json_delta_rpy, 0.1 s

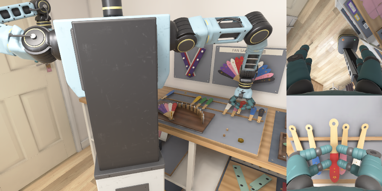R 226 -650 823, 0 0 -100, 71 70 0, 7, tips 19 -11 109, 19 11 109, -19 14 109, -19 -14 109. L 362 305 1166, 0 0 -100, 0 -100 0, 112, tips 19 66 131, 19 -66 131, -19 -66 131, -19 66 131. Base. Camera -574 8 1322, 91 -13 -40, -16 -99 -5

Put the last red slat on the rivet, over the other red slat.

{"right": {"position": {"x": 4.5, "y": 21.9, "z": 5.2}, "rotation": {"roll": -0.1, "pitch": 0.0, "yaw": 0.8}, "grip": 0.00}}
